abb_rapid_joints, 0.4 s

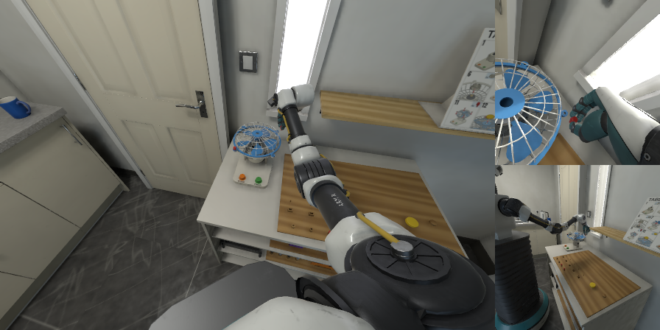R joints 49 27 60 15 -74 5, 625 -495 207, -1 1 -100, 94 -33 -1, 5, tips 15 34 124, 24 55 126, 6 54 125, -10 43 56, -22 42 51. Torso joints 385. Base. Head -26 47. Camera 72 -40 705, 60 -30 -74, -44 -90 1
MoveAbsJ [49.4,27.0,60.0,15.4,-74.3,5.3], vmax, fine, tool0;
g_MoveTo 5.2;
Set_thumb [14.9,34.3,123.9];
Set_index [23.6,55.4,125.6];
Set_middle [5.8,53.5,125.3];
Set_ring [-9.8,43.4,56.2];
Set_little [-22.1,42.1,50.7];
Set_torso [384.5];
Set_base [0.0,0.0,0.0];
Set_head [-26.1,47.1];

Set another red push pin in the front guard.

MoveAbsJ [57.0,25.5,49.2,17.1,-70.6,-4.1], vmax, fine, tool0;
g_MoveTo 0.0;
Set_thumb [15.9,42.1,121.8];
Set_index [22.4,50.3,123.8];
Set_middle [5.7,50.9,124.2];
Set_ring [-9.8,43.5,56.0];
Set_little [-21.7,41.6,51.1];
